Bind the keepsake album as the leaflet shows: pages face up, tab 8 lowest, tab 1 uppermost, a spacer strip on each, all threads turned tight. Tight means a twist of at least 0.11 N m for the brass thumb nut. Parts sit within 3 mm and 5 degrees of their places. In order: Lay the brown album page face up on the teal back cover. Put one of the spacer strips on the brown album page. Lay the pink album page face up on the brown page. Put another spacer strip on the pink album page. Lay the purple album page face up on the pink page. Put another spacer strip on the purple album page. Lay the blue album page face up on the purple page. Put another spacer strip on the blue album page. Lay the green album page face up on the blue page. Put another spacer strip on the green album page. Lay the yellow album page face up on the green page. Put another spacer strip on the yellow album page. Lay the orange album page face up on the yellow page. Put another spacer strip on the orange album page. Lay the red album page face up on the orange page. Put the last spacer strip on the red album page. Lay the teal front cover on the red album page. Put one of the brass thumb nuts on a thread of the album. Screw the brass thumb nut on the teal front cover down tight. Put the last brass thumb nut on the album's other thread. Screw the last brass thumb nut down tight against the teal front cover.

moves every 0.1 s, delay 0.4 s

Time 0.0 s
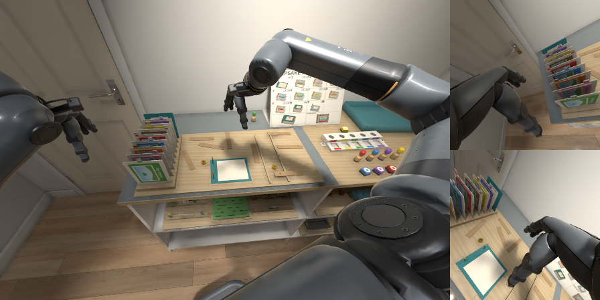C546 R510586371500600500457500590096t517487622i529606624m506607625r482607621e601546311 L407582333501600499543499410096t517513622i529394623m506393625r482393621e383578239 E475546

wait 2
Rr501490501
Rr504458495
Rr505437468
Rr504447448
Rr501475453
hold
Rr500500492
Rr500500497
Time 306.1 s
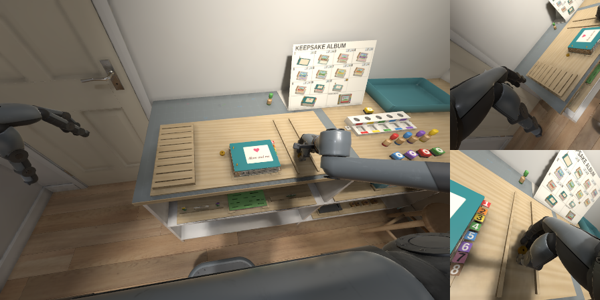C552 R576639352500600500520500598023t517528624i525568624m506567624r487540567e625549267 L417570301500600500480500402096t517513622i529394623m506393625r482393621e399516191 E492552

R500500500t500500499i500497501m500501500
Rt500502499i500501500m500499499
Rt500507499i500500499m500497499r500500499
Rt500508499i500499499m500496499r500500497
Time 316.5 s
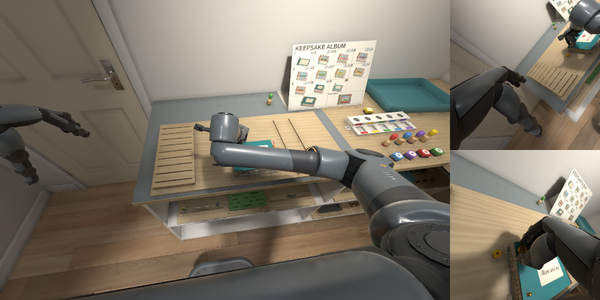C552 R508628354499600502546499589020t516528624i525566624m506564624r486543556e584591304 L417570301500600500480500402096t517513622i529394623m506393625r482393621e399516191 E492552

R500501501500497500500i500500501r500499505
R500502502500492500500
R500502501500487500500
R500501500500481500500e519488496
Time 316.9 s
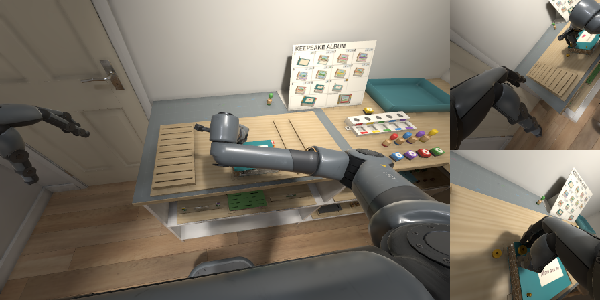C552 R508628354499600502546499589028t516524623i525569624m506569624r487541562e584591304 L417570301500600500480500402096t517513622i529394623m506393625r482393621e399516191 E492552

R500502500500467500500
R501502500499454500500i500500499
R502502499499448499500t500499501e539470485
R502502499499446500500
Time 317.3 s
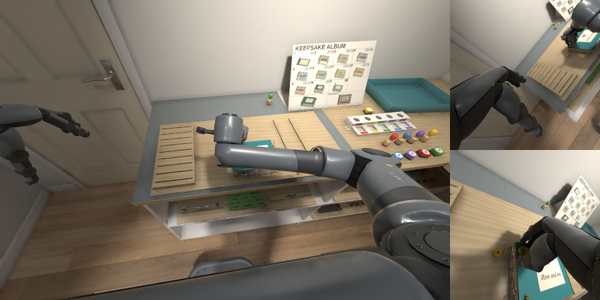C552 R508628355500600502533498594028t517525623i525569625m506569624r487541566e587589303 L417570301500600500480500402096t517513622i529394623m506393625r482393621e399516191 E492552

R502502499499446500500t499498501
R502502500500448501500
R502502501500453501500
R502502501499458500500t497496500
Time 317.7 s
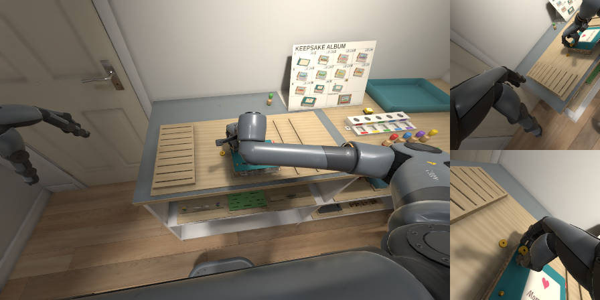C552 R508628355500600502466499594026t518526623i526569624m506569624r487541566e600579299 L417570301500600500480500402096t517513622i529394623m506393625r482393621e399516192 E492552

R502502501499460500500
R502501501499460500500
R501501501499458500500t498496501
R499500500499455501500
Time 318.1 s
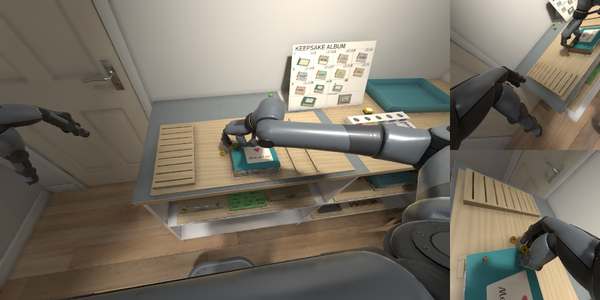C552 R508628354501600502408500540026t518526624i526569624m506569624r487541566e606563299 L417570302500600500480500402096t517513622i529394623m506393625r482393621e399516192 E492552

R499500500499451501500
R500500500499447500500t499499500e461507525
R500500500499445500500t499500500
R499500500499444499500
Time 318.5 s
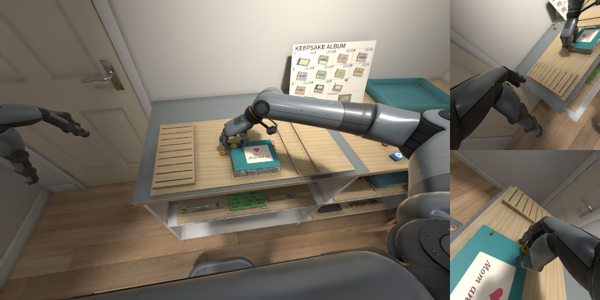C552 R508628354500600502402501480029t516523624i526569624m506569624r487541566e599563306 L417570301500600500480500402096t517513622i529394623m506393625r482393621e399516191 E492552

R499499500500445499500t500502499e453499519
R499499500500447499500
R500499500499455499500t501502499
R500499500499465498500t501501500e472490508
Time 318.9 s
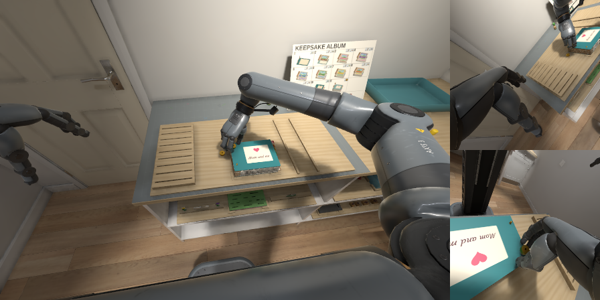C552 R509628354499600502438501422030t516522624i526569624m506569624r487541566e587565313 L417570301500600500480500402096t517513622i529394623m506393625r482393621e399516191 E492552

R500500500500480499500e484485506
hold
R501500500500499499500
hold
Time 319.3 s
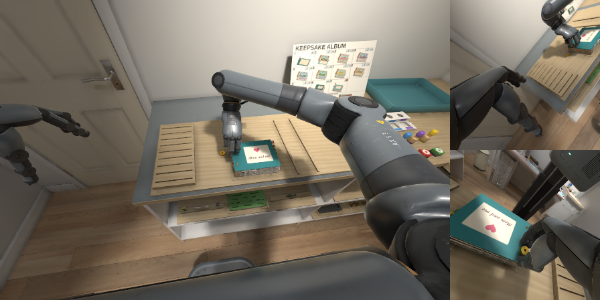C552 R509628354499600501504501400028t516524623i526569624m506569624r487541566e569566319 L417570301500600500480500402096t517513622i529394623m506393625r482393621e399516191 E492552

Rt500501500m500499500
R499500499t500505500i500497500m500495500
R498500499
Rt500504500m500495500
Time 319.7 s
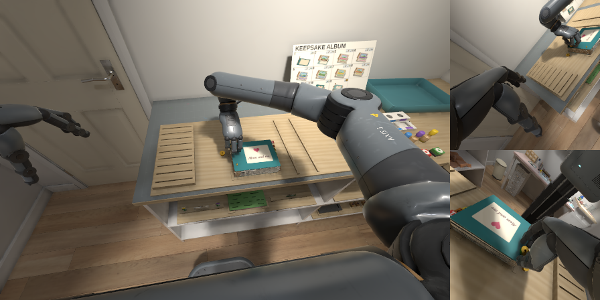C552 R509628354500600501516501401027t517525623i526569624m506569624r487541566e565562321 L417570301500600500480500402096t517513622i529394623m506393625r482393621e399516191 E492552

Rt500504500i500497500m500495500
Rt500499500i500497500m500495500
Ri500497500m500498500
Ri500497501m500501500
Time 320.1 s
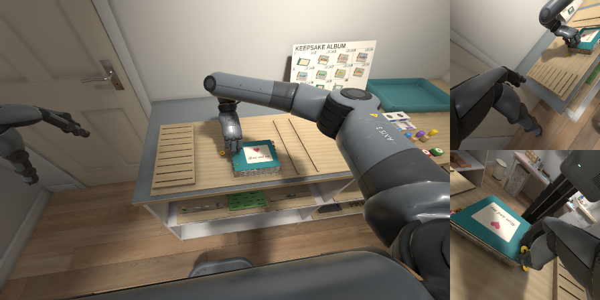C552 R508628354500600501516501401020t517528623i525566624m506565624r487541566e565562321 L417570301500600500480500402096t517513622i529394623m506393625r482393621e399516191 E492552

Ri500497501
Ri500496500
Ri499494500
R500500500500509500500t500503499i500497499m500498499
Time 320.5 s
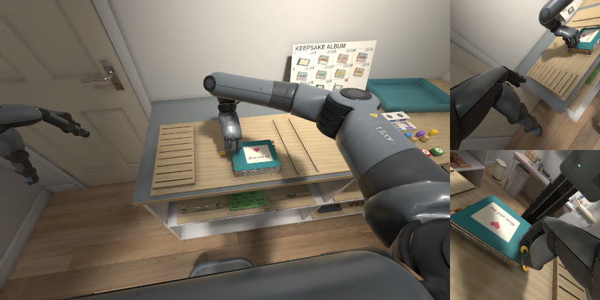C552 R508628354500600501516501401018t517528624i525563624m506562625r487541566e565562321 L417570301500600500480500402096t517513622i529394623m506393625r482393621e399516191 E492552

R500500500500520501500t501507498i500496498m500496498r500500498
R500500500501533501500t501508499i500496498r500500497
R500500500500543501500t501506499m500497499
R500500500500549501500t501506499r500500497e539499488
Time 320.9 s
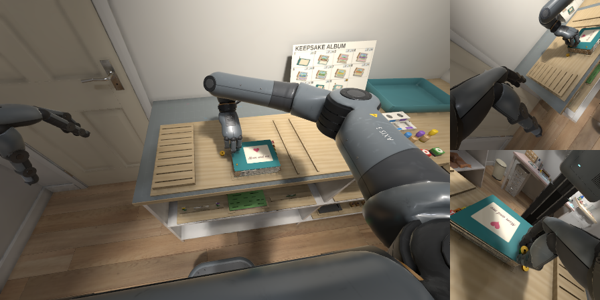C552 R508628354500600501515501401017t517528624i525560626m506563625r487541566e565562321 L417570301500600500480500402096t517513622i529394623m506393625r482393621e399516191 E492552

R500500499500552501500t501507498i500494498m500496499r500500497
R500500499500551501500t501508498e545494480
R500501500500549501500t501509498i499493498m500495498r500500497
R500501501500544501500i500494498
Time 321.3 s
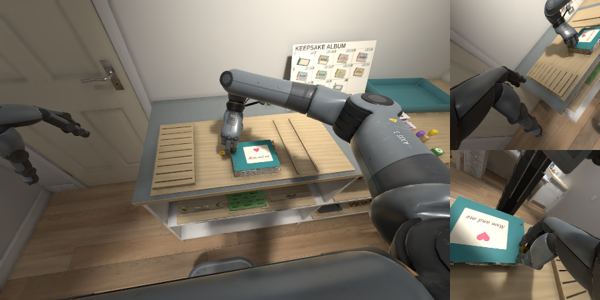C552 R508628354500600502453502412015t517530623i525561625m506562624r487541563e578563317 L417570301500600500480500402096t517513622i529394623m506393625r482393621e399516191 E492552

R500500500500538501500r500501497e526489483
R500501501501533501500
R501501501501530501500
R501501501501528501500r500501498
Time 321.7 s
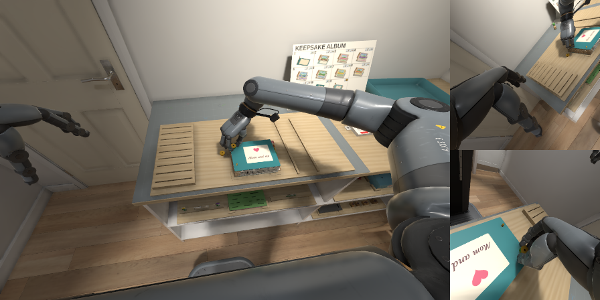C552 R508628354500600502409501458014t517530623i525560625m506561624r487541560e592561311 L417570301500600500480500402096t517513622i529394623m506393625r482393621e399516191 E492552

R501501501500526500500
R501501501500525500500
R501502502500526500500
R501501501501528501500
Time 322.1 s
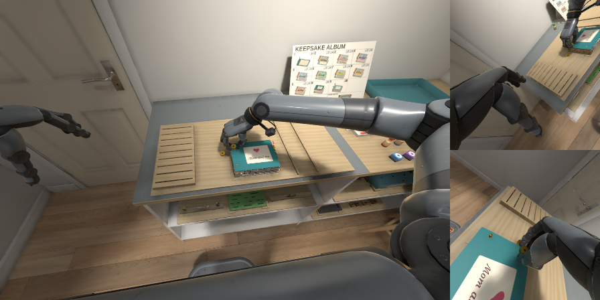C552 R508629354500600502400500505014t517530623i525561625m506561624r487542558e601557305 L417571301500600500480500402096t517513622i529394623m506393625r482393621e399516192 E492552

R501501501501529501500
R501502502500531500500
R501502501500534500500
R501502501501537500500e494521502
